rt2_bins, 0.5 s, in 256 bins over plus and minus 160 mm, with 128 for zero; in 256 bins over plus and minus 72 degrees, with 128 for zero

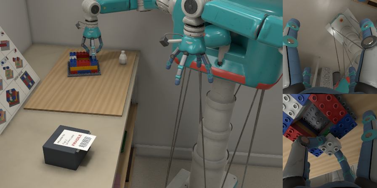R 98 -640 903, 1 -1 -100, -71 70 -1, 25, tips 0 -18 122, 77 0 122, 0 20 122, -75 0 121. L 354 -7 1090, 0 0 -100, 0 -100 0, 126, tips 0 73 123, 73 0 123, 0 -73 123, -73 0 123. Base. Camera 1184 359 1541, -72 -47 -51, -56 83 4

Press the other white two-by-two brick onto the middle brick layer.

0 131 130 119 118 140 128 235 128 128 128 128 128 128 128 128 128 128 128 128 128 128 128 128 128 128 0 128 128 128 128 128 128 128 128 128 128 128 128 128 128 128
